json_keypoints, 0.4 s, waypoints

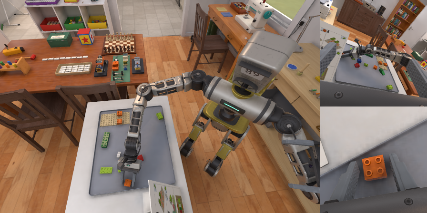R 638 -230 25, 62 34 -71, 47 -88 0, 47. L 329 213 431, 49 -87 -7, -81 -49 32, 110. Base. Camera 676 -11 869, -49 -36 -79, -61 79 2
{"right": {"points": [563.2, -270.3, 110.2, 621.9, -200.0, 25.6, 653.8, -259.4, 25.3]}, "left": {"points": [269.4, 316.8, 439.3, 276.0, 181.0, 451.4, 381.6, 244.7, 410.3]}, "base": [0.0, 0.0, 0.000]}

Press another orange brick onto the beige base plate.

{"right": {"points": [563.2, -270.3, 110.2, 633.1, -221.0, 25.4, 642.5, -238.6, 25.3]}, "base": [-0.1, 0.0, 0.000]}
